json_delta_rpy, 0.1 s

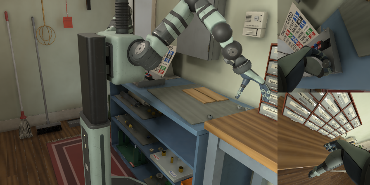R 343 -537 248, 0 0 -100, 77 -64 0, 81, tips 13 -10 103, 18 89 104, 3 90 105, -11 90 102. L 382 409 68, 0 0 -100, -90 -43 0, 28, tips 13 -19 105, 20 -60 105, 5 -59 105, -9 -34 55. Base. Camera -446 -1083 566, 45 83 -33, 88 -48 1

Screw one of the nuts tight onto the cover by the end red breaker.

{"left": {"position": {"x": -0.5, "y": 0.5, "z": 0.3}, "rotation": {"roll": 0.1, "pitch": -0.1, "yaw": 7.7}}}
